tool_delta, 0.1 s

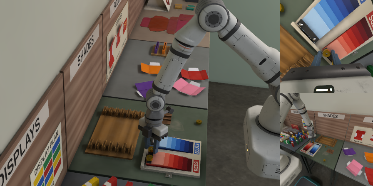R 98 1017 1297, 0 100 0, 73 0 -68, 33. Base. Camera 1067, 3 51 86, 100 -5 0

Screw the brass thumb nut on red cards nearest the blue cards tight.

R500500499500500443500 B500500500
